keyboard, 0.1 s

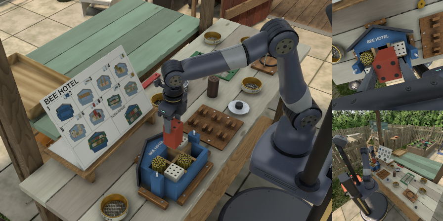R 23 914 927, 0 100 0, 56 0 83, 51. Base. Camera 1139, 0 67 74, 100 0 0

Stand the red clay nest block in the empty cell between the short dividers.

> a4 f9 s5 x6
